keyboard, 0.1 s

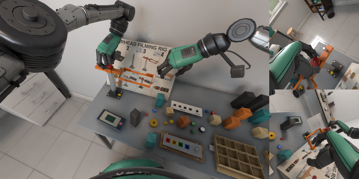R 146 299 324, -6 94 33, -99 -3 -10, 48, tips 15 16 124, 23 78 126, 6 79 125, -10 40 66, -21 40 59. L -122 322 420, 0 100 0, 71 0 71, 29, tips 15 -25 124, 24 -68 125, 6 -69 125, -10 -40 66, -21 -39 60. Base. Head -5 46. Camera 563, 1 78 63, 100 -1 0

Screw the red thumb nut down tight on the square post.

L> s1 e4 x17 little 1 0 0
